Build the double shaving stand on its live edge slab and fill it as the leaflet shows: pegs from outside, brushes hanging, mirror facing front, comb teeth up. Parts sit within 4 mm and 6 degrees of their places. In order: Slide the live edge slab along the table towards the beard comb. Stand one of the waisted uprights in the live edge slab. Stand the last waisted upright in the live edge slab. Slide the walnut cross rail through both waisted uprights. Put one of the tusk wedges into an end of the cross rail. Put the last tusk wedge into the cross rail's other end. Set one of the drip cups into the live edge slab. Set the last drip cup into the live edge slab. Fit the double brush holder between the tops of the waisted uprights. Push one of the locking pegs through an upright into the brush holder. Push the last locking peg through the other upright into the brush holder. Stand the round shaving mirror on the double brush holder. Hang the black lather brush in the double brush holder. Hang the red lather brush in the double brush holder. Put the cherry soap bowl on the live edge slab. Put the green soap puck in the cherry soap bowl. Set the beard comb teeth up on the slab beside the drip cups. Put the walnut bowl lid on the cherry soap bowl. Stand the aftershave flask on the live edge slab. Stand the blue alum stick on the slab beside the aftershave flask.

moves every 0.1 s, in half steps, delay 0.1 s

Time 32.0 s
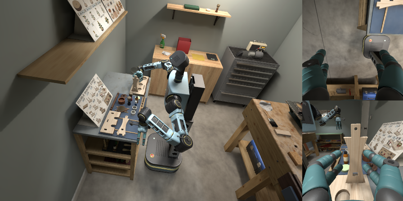C542 R492744606486501401401501514046t518469631i519531631m481532631r481469631e567712642 L512733417501600500510500599112t519566631i519434631m481434631r481566631e576710391

R579400498
R585412495
R580428492
R568446491
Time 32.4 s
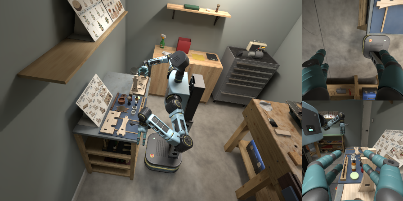C542 R504729605486502401401501514046t518469631i519531631m481532631r481469631e578699644 L512733417501600500510500599112t519566631i519434631m481434631r481566631e576710391

R550464490
R529480494
hold
hold
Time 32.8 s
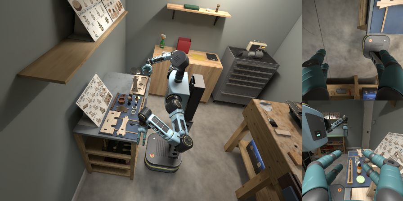C542 R512723604486501401401501514046t518469631i519531631m481532631r481469631e586688643 L512733417500600500510500599112t519566631i519434631m481434631r481566631e576710391

R502500500500498500500
hold
hold
B500503500
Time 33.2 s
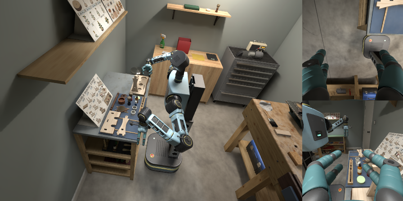C542 R512723604487501401401501513046t518469631i519531631m481532631r481469631e586688643 L512733417500600500510500599112t519566631i519434631m481434631r481566631e576710391

B500513500
B500528500
B500541501
R500494484 B500547501
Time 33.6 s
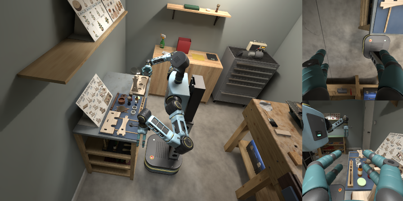C542 R512724597487501401401501513046t518469631i519531631m481532631r481469631e585688637 L511732411500600500510500599112t519566631i519434631m481434631r481566631e575710386

B500545501
B500535500
B500519500
hold
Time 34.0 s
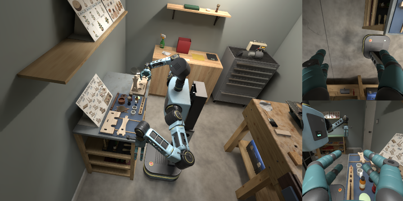C542 R509723576487502401401501513046t518469631i519531631m481532631r481469631e583688619 L509734390501600501510499599112t519566631i519434631m481434631r481566631e573710367

hold
hold
hold
hold
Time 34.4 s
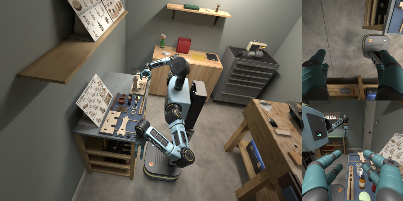C542 R510723579487501401401501513046t518469631i519531631m481532631r481469631e583688617 L509733392500600500510500599112t519566631i519434631m481434631r481566631e573710366

hold
hold
hold
R496494485503492510500t500499500i500501500m500501500r500499500
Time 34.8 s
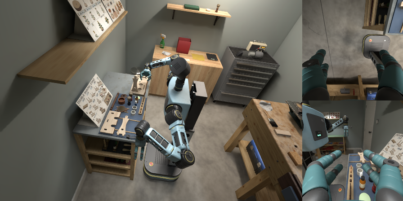C542 R510723578487501401401501513046t518469631i519531631m481532631r481469631e583688617 L509733391500600500510500599112t519566631i519434631m481434631r481566631e573710366

R488490464507482521500
R477486441510468534500
R471488426513460544500i500501500
R467494415514456550500
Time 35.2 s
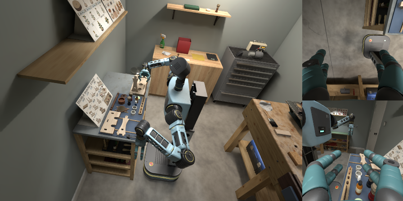C542 R507722571500505400401487499048t518468631i519532631m481532631r481468631e580692618 L509733392500600500510500599112t519566631i519434631m481434631r481566631e573710366

R465500411513454552500
R465508409511454554500
R465514409509452554500
R467518409509452554500
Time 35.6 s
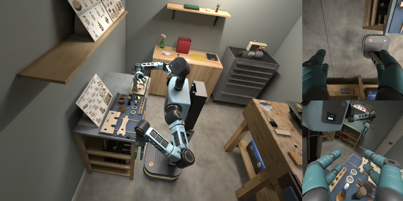C542 R500723553529519406418454466048t518468631i519532631m481532631r481468631e560711616 L509733392500600500510500599112t519566631i519434631m481434631r481566631e573710366

R467522409509452554500
R469524409509452554500
R469526409509452554500
R471530412507452553500
